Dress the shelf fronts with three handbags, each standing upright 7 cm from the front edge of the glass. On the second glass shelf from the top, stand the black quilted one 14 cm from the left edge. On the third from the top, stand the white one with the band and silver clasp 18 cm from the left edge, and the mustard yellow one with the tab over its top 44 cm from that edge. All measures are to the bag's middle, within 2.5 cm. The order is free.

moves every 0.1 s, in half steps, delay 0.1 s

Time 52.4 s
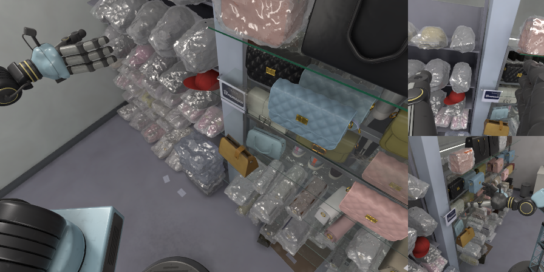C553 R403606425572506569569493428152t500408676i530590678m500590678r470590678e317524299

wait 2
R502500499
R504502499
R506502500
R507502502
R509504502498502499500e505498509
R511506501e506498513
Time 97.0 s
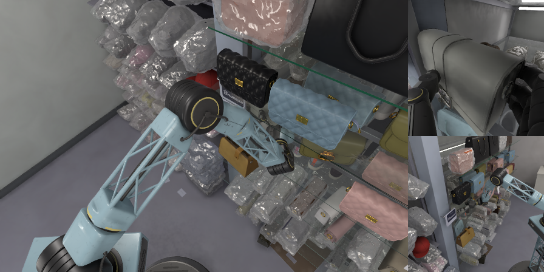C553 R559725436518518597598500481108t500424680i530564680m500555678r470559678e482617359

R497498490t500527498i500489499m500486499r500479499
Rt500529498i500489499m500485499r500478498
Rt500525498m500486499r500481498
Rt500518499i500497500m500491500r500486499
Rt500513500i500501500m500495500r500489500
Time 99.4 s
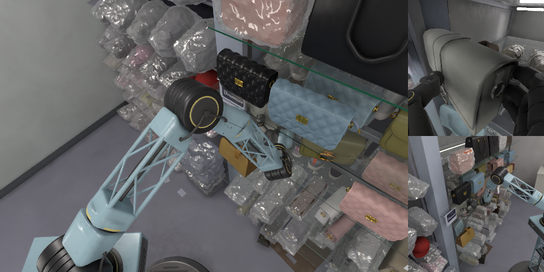C553 R556725430520517597598500480086t500432676i530547677m500541678r470545678e482614358

R493498489
R494498491
hold
hold
hold
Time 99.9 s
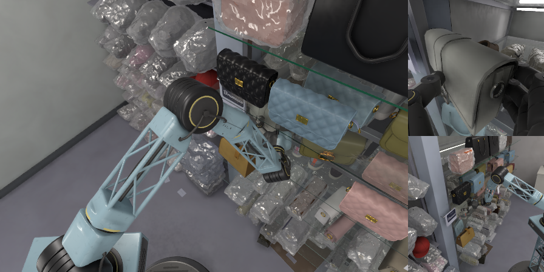C553 R555725428520517597598500480084t500433676i530546677m500541678r470545678e482613357

hold
R497492497505502503500
R493486489507504504500
R489484474507508504500
R485484461505510503500e494480491
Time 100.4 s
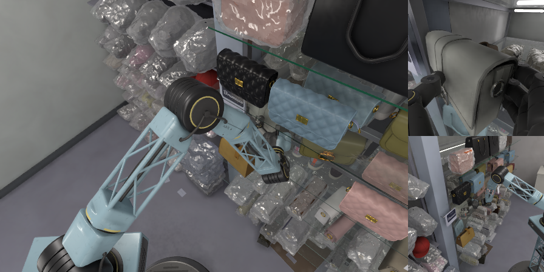C553 R555724427521515597598502478084t500433676i530547677m500541678r470544678e482613356

R481488447504510501500e494480491
R481492439
R482494434502494501500
R481498439502482501500
R478500458502474501500
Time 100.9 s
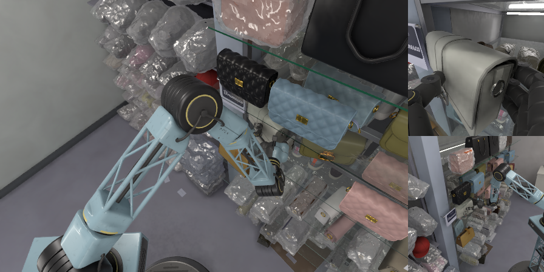C553 R550721412524514596597503476084t500433676i530547677m500541678r470544678e482608353

R478500479502470501500
R475498500502468501500
R473498514502470499500
R473498522500474500500
R478498525501478502500
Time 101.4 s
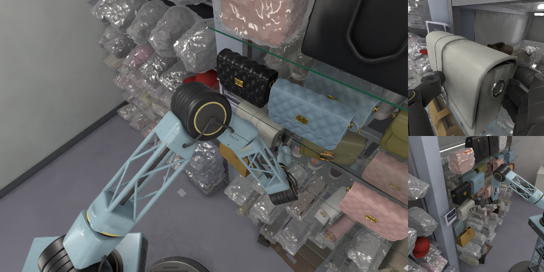C553 R544722410499514599600503500084t500433676i530547677m500541678r470544678e486611350

R488498516502486501500
hold
hold
hold
R499506504501498502500
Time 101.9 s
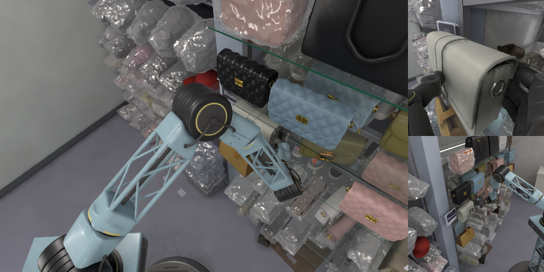C553 R541722413491514599600503509084t500433676i530547677m500541678r470543678e487613351

R502514508501496502500
R502516508500496500500
R502510506500496500500
hold
hold
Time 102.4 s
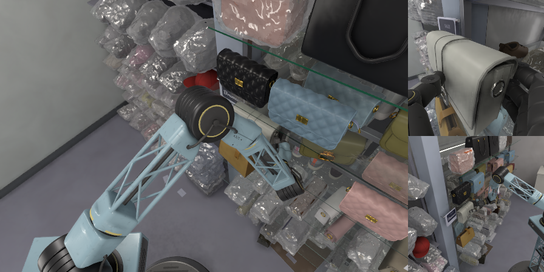C553 R542725414488514598599502512084t500433676i530547677m500541678r470544678e488616352

R500500500
hold
R502502499500500500500t500523500i500495500m500491499r500487499
R501502498t500508501i500498500m500497500r500496500
Rt500499500i500501500m500501500r500500501
R501502496r500501500
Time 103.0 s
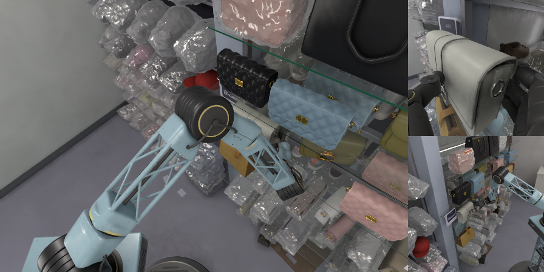C553 R541725414488515598599502512086t500432676i530547677m500541678r470544678e488617352

Ri500502500m500501500
R501500496t500501500m500502500r500501499
Rt500499500i500504500m500504500r500503500
R501500496t500497500i500509500m500509500r500510500
Rt500494500i500514500m500515500r500516500
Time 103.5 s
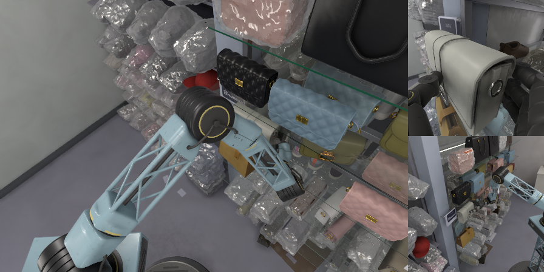C553 R542725413488514598599502512092t500429675i530550678m500544678r470547678e488617352

R499498498t500492500i500515500m500519500r500518500
R501498498t500491500i500513500m500519500r500516500
R509498489498500499500t500496500e499502502
R518500481497498497500t500500501r500504500
R518500476497498497500t500503501
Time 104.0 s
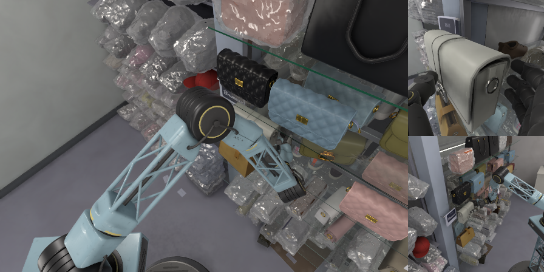C553 R543725412488516598599502512125t500420676i530568678m500568678r470569678e488617352

R515500471497498497500t500504500
R504498460498500499500t500504500
R491498451498504499500t500503500
R474498443498512501500t500503500
R459498441498520501500t500503500
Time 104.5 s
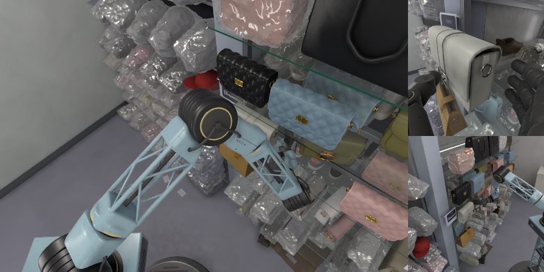C553 R544725402489518598599500511121t500425676i530569678m500569678r470569678e490616349

R450496445498526501500t500503500
R448494454498528501500
R449494464498530501500e469460502
R450496474498532501500e467464507
R452494482500534500500e465466509
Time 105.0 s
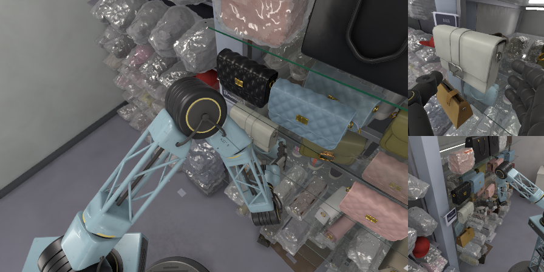C553 R533723389514519597599500486118t500428676i530569678m500569678r470569678e484605347

R452494482500534500500e465468509
R452494482498534501500
R451496486499534502500
R446496498499534502500
R441496512499534502500
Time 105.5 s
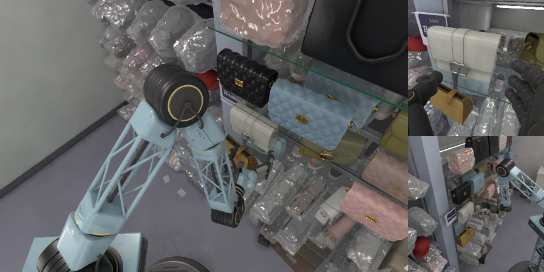C553 R521722385542521588590500457118t500428676i530569678m500569678r470569678e475597349

R435496528498534501500
R430498542499532502500e439478533
R428498549499532502500e435478534
R429498550497532503500
R429498550497532503500
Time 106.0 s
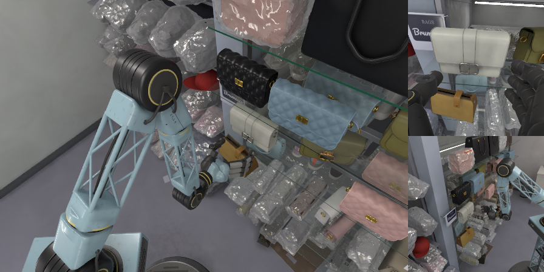C553 R505722392565523572574500433118t500428676i530569678m500569678r470569678e461591357

R429496550499532502500
R439498543499528502500
R453498533499522502500
R474498519499512502500
hold
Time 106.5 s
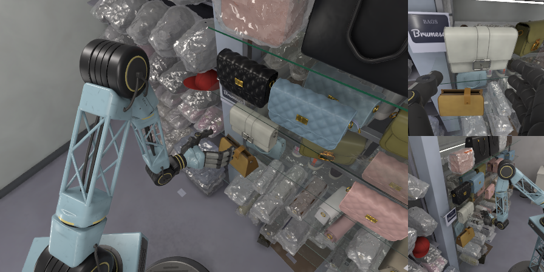C553 R490721402580526555556500417118t500428676i530569678m500569678r470569678e443587364

R501500502500502500500
hold
hold
R491518506501504502500i500498501m500499500
R481540513501510502500t500504500i500495501m500496500r500497500
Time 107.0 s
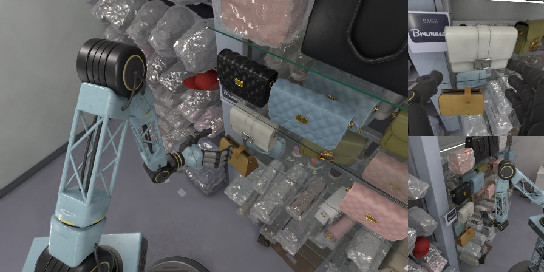C553 R490721402581526553555500417118t500428676i530569678m500569678r470569678e441587365

R468568525499518502500t500505500i500496500m500495500r500496500
R460584529499522502500
R456592529499526504500t500505500i500498500
R456594530500526506500t500499500i500499500
R455594531498526507500t500499500r500501500
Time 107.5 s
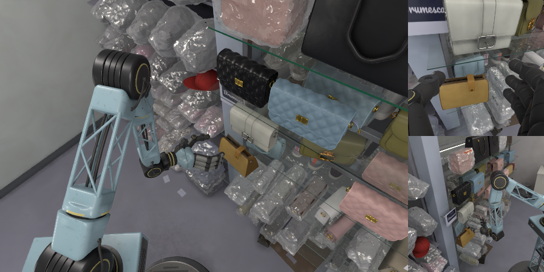C553 R481740408588528538540501408108t500433676i530564678m500565678r470566678e437603379

R456596530497526505500t500508500i500495500m500495500r500495500
R455594533497526505500t500501500i500501500m500501500r500499500
R458594534499526504500i500501500m500501500
R463592539500528506500e495594535
R475588544500532506500i500501500
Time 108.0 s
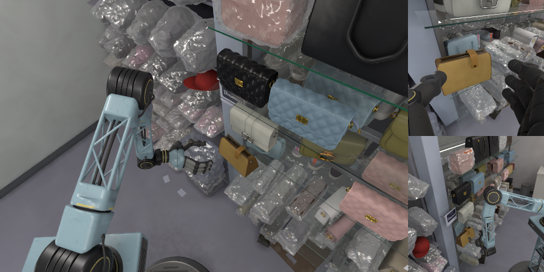C553 R470764415593532516517500401106t500434676i530564678m500564678r470564678e432627392

R492574554500532506500
R507560562499532504500
R522544567501532504500
R533536570501534504500
R538532571501532504500
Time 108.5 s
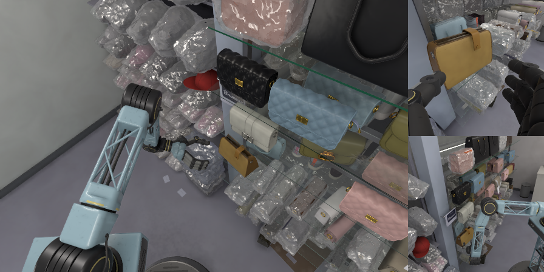C553 R470781429593535488487500401107t500434676i530564678m500564678r470564678e432649398

R537530569501530504500
R536528563502528501500
R532524558502526501500
R526522549501522502500
R521516540501516502500
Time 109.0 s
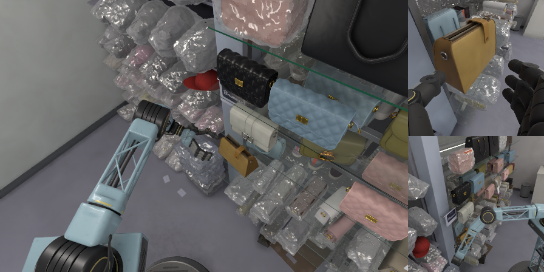C553 R478789445585537463460500408107t500434676i530564678m500564678r470564678e434671399

R516512527502510499500
hold
hold
R500498500
hold
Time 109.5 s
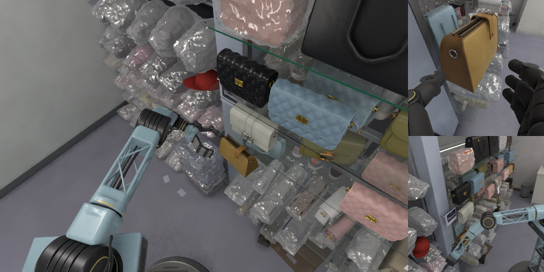C553 R480791450583537457454500411107t500434676i530564678m500564678r470564678e432682399

R510502506501502502500i500501500m500501500
R528506511501506504500
R544510517504510505500
R551514521504512505500
R552512517503514503500
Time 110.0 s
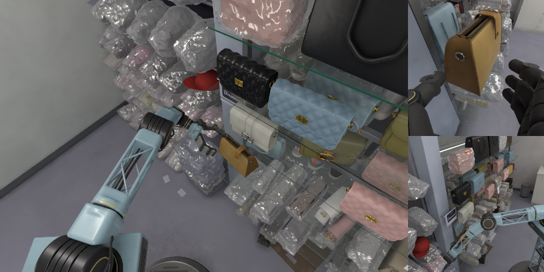C553 R486792452579540454450500414108t500434676i530565678m500565678r470564678e433686398

R552510507503514503500
R546508494502512501500
R540504481500512500500
R534502472500512500500
R533500468500512500500
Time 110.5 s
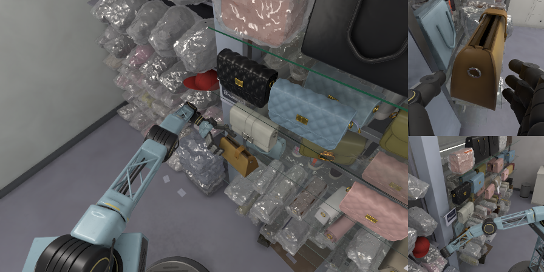C553 R498794452572542445439500421108t500434676i530565678m500565678r470564678e435701394

R533498468500512500500
R530500467500512500500
R529500469500512500500
R529498469500510500500
R521500478500508500500
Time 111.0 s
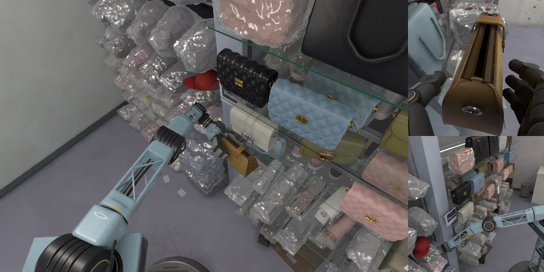C553 R506794444566542438431500427108t500434676i530565678m500565678r470564678e442701392

R511498489
hold
hold
hold
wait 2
R502502499
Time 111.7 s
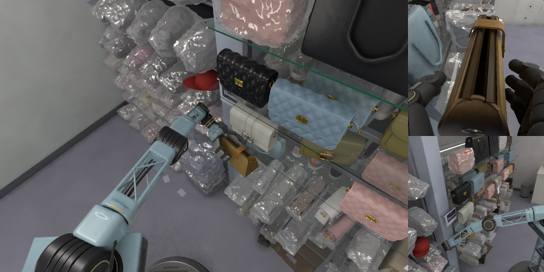C553 R508794442564542436429500429108t500434676i530565678m500565678r470564678e444701391

hold
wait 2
Rt500502500i500499500m500498500r500499500
Rt500505500i500495500m500495500r500496500
hold
Ri500495500m500495500r500496500
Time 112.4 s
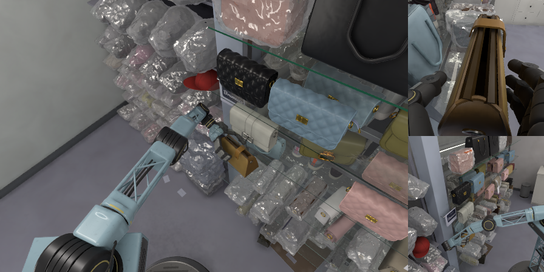C553 R508795442564542436429500429102t500436676i530562678m500562678r470562678e444702391

Ri500495500m500495500r500496500
Rt500502500i500495500m500495500r500496500
Rt500502500i500495500m500495500r500501500
Rt500503500i500495500m500495500r500501500
Rt500504500i500495500m500499500
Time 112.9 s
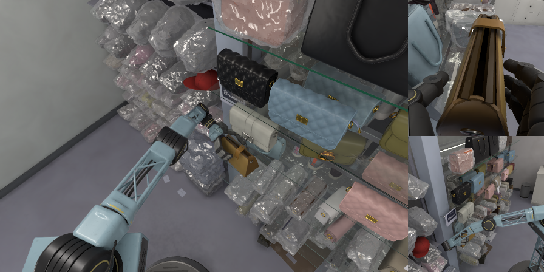C553 R508795441564542436429500429093t500439676i530555678m500555678r470560678e444702391

Rt500504500i500495500
Rt500504500i500495500m500501500
Rt500503500i500495500
Rt500503500i500495500
Rt500504500i500501500
Rt500504500i500501500
Rt500504500
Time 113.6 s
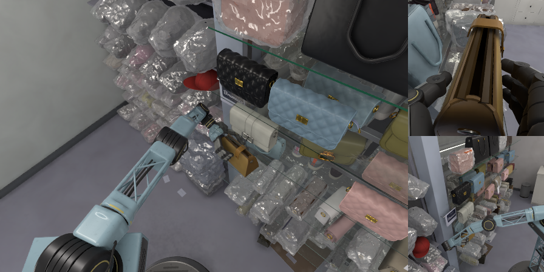C553 R508795441564542436429500429087t500446676i530549678m500555678r470560678e444702391

Rt500505500
hold
Rt500505500
Rt500505500
Rt500505500
Rt500505500
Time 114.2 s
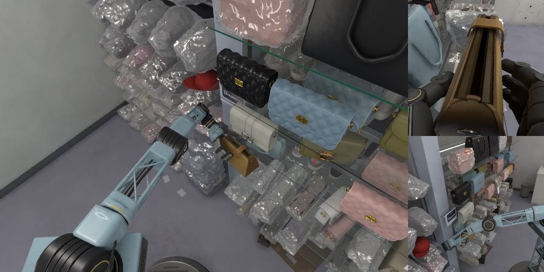C553 R508795441564542436429500429080t500452676i530549678m500555678r470560678e444702391

Rt500505500
Rt500505499i500497500m500497500r500498500
Rt500516497i500491499m500491500r500491500
Rt500526493i500484498m500485499r500485500
Rt500529492i500482498m500483499r500485500
Rt500530491i500480497m500481498r500483499
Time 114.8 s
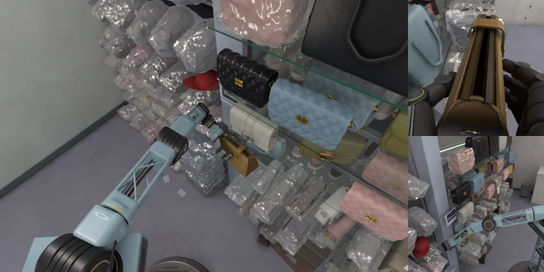C553 R508795441564542436429500429071t500459676i530548678m500553678r470556678e444702391

Ri500480497m500481498r500483498
Rt500528491i500479496m500481497r500484498
Rt500526492m500483498
hold
Rt500526492i500479497m500482498r500485499
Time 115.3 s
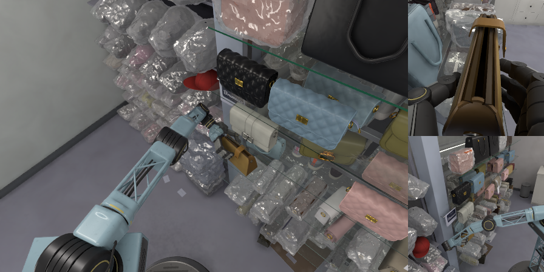C553 R508795441564542436429500429057t500467674i530543678m500546678r470549678e444702391

R498496499
Rt500525492i500479496m500482497r500486498
R500496500
R500496500
hold
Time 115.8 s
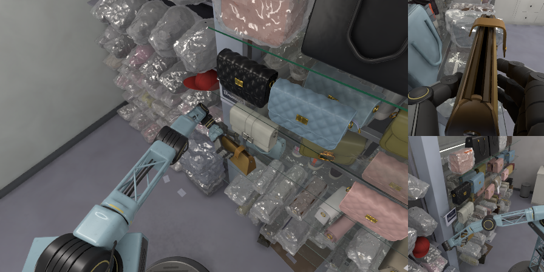C553 R508795441564542436429500429049t500470674i530539678m500542678r470544678e444701391

hold
R495484495500498500500
R488472487500496500500
R481470476500492500500
R474482466500490500500
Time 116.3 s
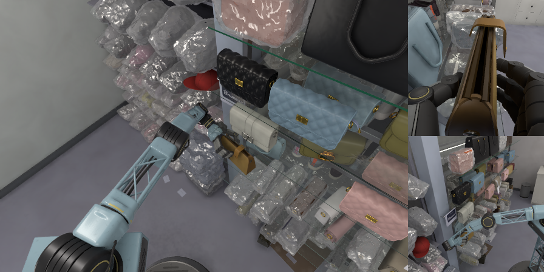C553 R507792440565543437431500428048t500471674i530539678m500542678r470544678e447693392

R469488463498488501500
R466488458498486501500
R461488448498482501500
R456488444500480500500
R452490438500480500500
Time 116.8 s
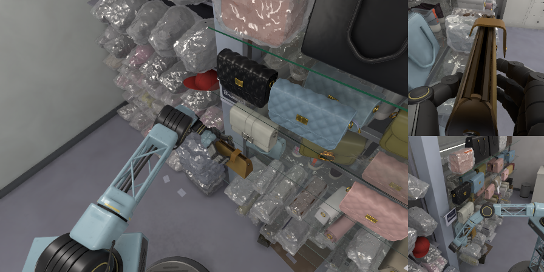C553 R500789430573542446441500419047t500471674i530539678m500542678r470544678e454671392

R448488431500478500500
R445488426498476501500
R444480418498474501500
R449474410498472501500
R470456406498476499500
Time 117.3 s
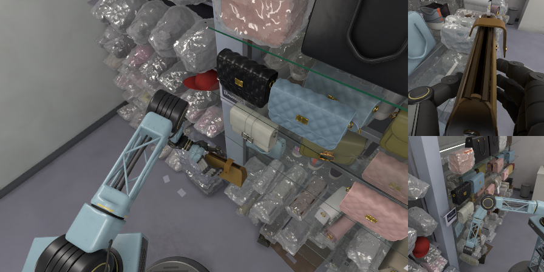C553 R487786412583543464460501408047t500471674i530539678m500542678r470544678e453652391

R496440410498484499500e514422475
R524426419498492501500
R542420426498498501500
R552416432
R553414436t500521493i500481495
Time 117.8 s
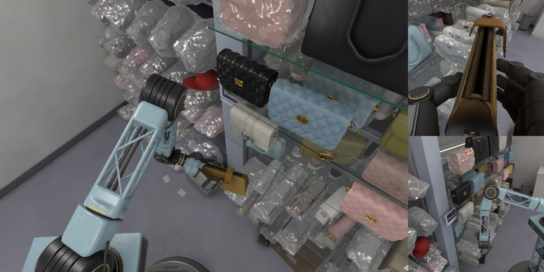C553 R489770391587543477474500403047t500471674i530539678m500542678r470544678e457630384

R553416436498500499500
R553416434
R551416434499500498500e520416435
R551416436499500498500
R553416434
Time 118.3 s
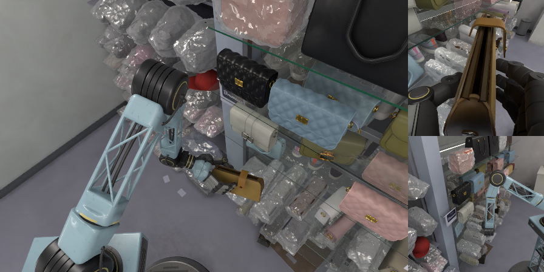C553 R502749374587543477474500403048t500471674i530538678m500541678r470544678e462607369

R551416434
R553418436499500498500
R562422440499498498500
R575434449e506440424
R587450460e515460432
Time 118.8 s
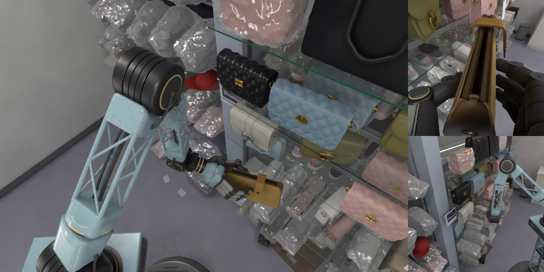C553 R517729359588543478475500403048t500471674i530538678m500541678r470544678e463586349

R584468473
R569482486
R542490495
hold
hold
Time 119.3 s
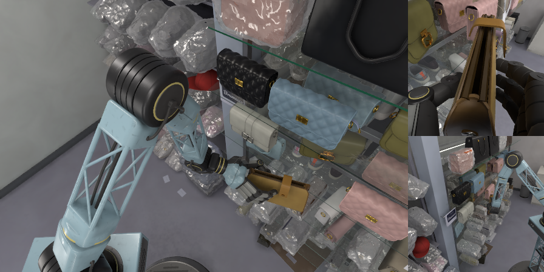C553 R535721352588543478475500403048t500471674i530538678m500541678r470544678e467580338

hold
hold
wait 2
R500500500
hold
hold
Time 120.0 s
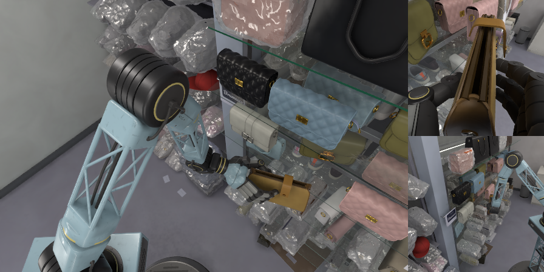C553 R535722353588542478475500403048t500471674i530538678m500541678r470544678e467580338

hold
R501500502
R516500512
R536500525
R559500540
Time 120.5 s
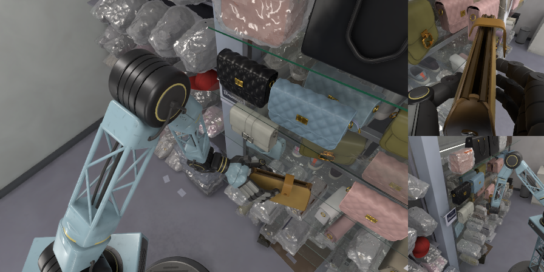C553 R537722354588542478475500403048t500471674i530538678m500541678r470544678e468581338

R569502548
R574502552
R572502553
R572502551e527530507
R567502548
